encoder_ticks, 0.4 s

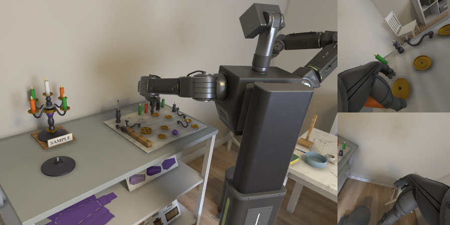R joints -9 128 15 119 99 -47 46, 483 -301 1184, 0 0 -100, 100 0 0, 81, tips 13 -10 103, 18 89 104, 3 90 105, -11 90 102, -24 88 86. L joints 72 36 -96 49 116 -37 -43, 659 259 858, 0 -1 -100, -77 64 0, 60, tips 13 -3 104, 20 -76 106, 5 -75 105, -8 -34 56, -18 -33 50. Torso joints 769. Base. Camera -803 594 1543, 87 -25 -42, -24 -97 9
1946,3501,2223,3400,3169,1515,2571,81,13,-10,103,18,89,104,3,90,105,-11,90,102,-24,88,86,2868,2462,958,2611,3368,1629,1562,60,13,-3,104,20,-76,106,5,-75,105,-8,-34,56,-18,-33,50,769,0,0,2048

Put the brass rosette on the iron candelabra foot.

1945,3501,2224,3400,3170,1516,2571,81,13,-10,103,18,89,104,3,90,105,-11,90,102,-24,88,86,2853,2448,970,2582,3376,1628,1537,60,13,-3,104,20,-76,106,5,-76,105,-8,-34,56,-18,-33,50,769,0,0,2048
